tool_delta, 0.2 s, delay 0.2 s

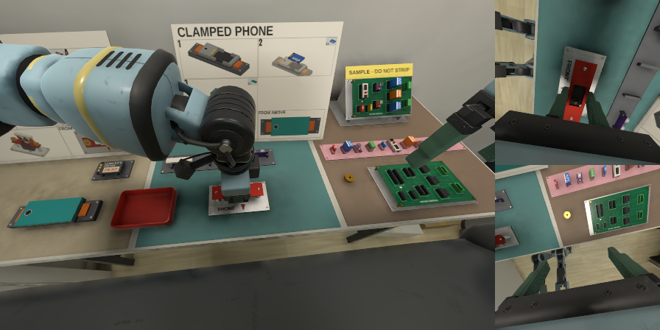R 306 200 152, 0 100 0, 99 0 10, 110. L -23 367 176, 0 100 0, -9 0 100, 33. Base. Camera 418, 0 83 56, 100 0 0

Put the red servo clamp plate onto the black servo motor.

R500500500 L500500510500499500515 B500500500
